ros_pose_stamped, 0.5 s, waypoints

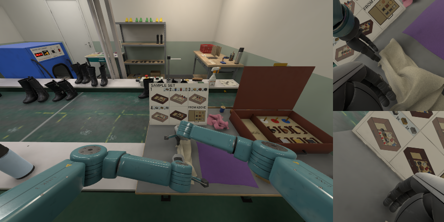R 575 -68 22, 0 0 -100, 100 0 0, 45, tips 15 17 124, 21 77 125, 4 77 125. L 386 -56 25, 0 0 -100, -100 0 0, 21, tips 15 -28 124, 21 -65 125, 4 -65 125. Base. Head 0 37. Camera 132 0 580, 80 0 -60, 0 -100 0
right_pose: {position: {x: 0.5751, y: -0.0678, z: 0.0220}, orientation: {x: -0.708, y: -0.706, z: 0.000, w: 0.002}}
right_gripper: {position: 0.0451}
right_thumb: {thumb_x: 0.0154, thumb_y: 0.0168, thumb_z: 0.1239}
right_index: {index_x: 0.0209, index_y: 0.0770, index_z: 0.1255}
right_middle: {middle_x: 0.0038, middle_y: 0.0766, middle_z: 0.1251}
left_pose: {position: {x: 0.3861, y: -0.0563, z: 0.0248}, orientation: {x: -0.707, y: 0.707, z: 0.001, w: 0.001}}
left_gripper: {position: 0.0215}
left_thumb: {thumb_x: 0.0153, thumb_y: -0.0283, thumb_z: 0.1238}
left_index: {index_x: 0.0208, index_y: -0.0646, index_z: 0.1249}
left_middle: {middle_x: 0.0038, middle_y: -0.0649, middle_z: 0.1250}
base: {forward: 0.0000, left: 0.0000, turn_left: 0.000}
head: {pan: 0.001, tilt: 0.649}

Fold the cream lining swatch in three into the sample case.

right_pose: {position: {x: 0.5750, y: -0.0679, z: 0.0203}, orientation: {x: -0.708, y: -0.706, z: 0.000, w: 0.002}}
right_gripper: {position: 0.0453}
right_thumb: {thumb_x: 0.0155, thumb_y: 0.0165, thumb_z: 0.1240}
right_index: {index_x: 0.0208, index_y: 0.0771, index_z: 0.1254}
right_middle: {middle_x: 0.0038, middle_y: 0.0764, middle_z: 0.1251}
left_pose: {position: {x: 0.3851, y: -0.0563, z: 0.0222}, orientation: {x: -0.707, y: 0.707, z: 0.001, w: 0.001}}
left_gripper: {position: 0.0160}
left_thumb: {thumb_x: 0.0152, thumb_y: -0.0320, thumb_z: 0.1235}
left_index: {index_x: 0.0213, index_y: -0.0631, index_z: 0.1249}
left_middle: {middle_x: 0.0038, middle_y: -0.0633, middle_z: 0.1247}
base: {forward: 0.0000, left: -0.0001, turn_left: 0.000}
head: {pan: 0.003, tilt: 0.648}
